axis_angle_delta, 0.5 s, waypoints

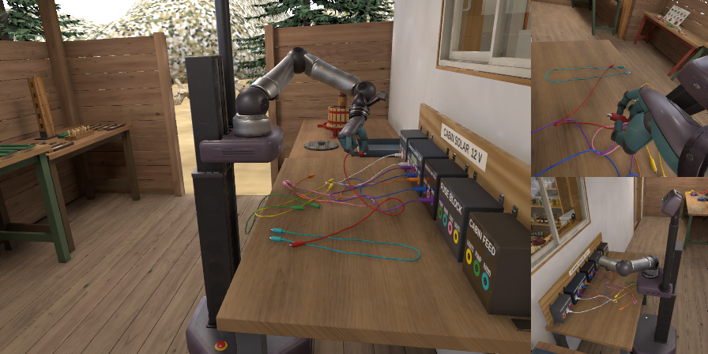R 423 -62 967, 26 -23 -94, -77 -63 -5, 1, tips 18 35 106, 22 57 108, 6 45 62, -10 43 56, -22 42 51. Base. Camera 315 -1285 1309, -16 94 -32, 99 15 -5

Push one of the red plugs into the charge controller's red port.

position: 7.2 14.7 -6.6; rotation: 0.04 -0.02 1.00 36.8; gripper: 0.0; thumb: 0.2 1.1 -0.5; index: -0.2 -1.0 -0.5; middle: 0.0 0.0 0.0; ring: 0.0 0.0 -0.1; little: 0.0 0.0 0.0
base: 0.0 0.0 0.0
